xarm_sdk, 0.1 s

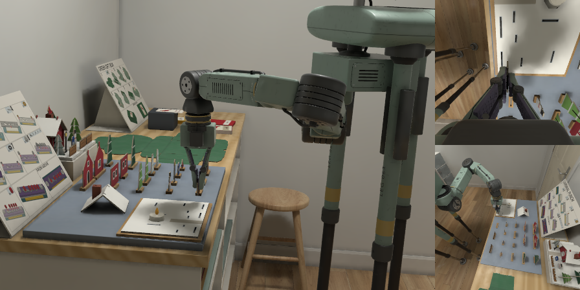R 553 -18 87, -4 1 -100, 93 -37 -4, 2. Base. Camera 958 1400 516, -30 -93 -22, -96 29 5
arm.set_servo_cartesian([552.6, -18.5, 86.6, -177.4, 0.3, 68.0])
arm.set_gripper_position(16)
base.move(0.0, 0.0, 0.0)

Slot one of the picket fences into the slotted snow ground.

arm.set_servo_cartesian([568.8, 32.9, 88.1, -176.3, -0.1, 68.0])
arm.set_gripper_position(0)
base.move(-0.1, 0.0, 0.0)
